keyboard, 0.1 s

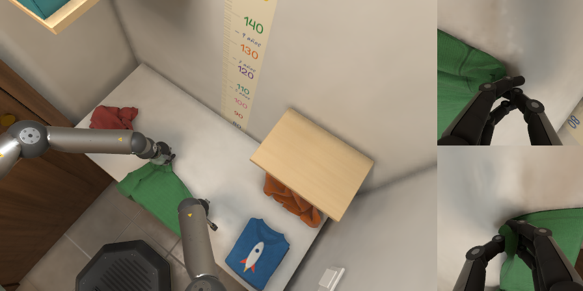R -58 1142 152, 10 98 15, -60 18 -78, 0, tips 0 -5 143, 23 1 143, 0 12 149, -23 0 144. L -208 1138 382, 17 96 20, 45 -26 85, 0, tips 0 -9 140, 23 14 139, 0 -19 152, -23 13 139. Base. Camera 1176, 1 94 35, 100 -1 0

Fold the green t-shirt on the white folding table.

-
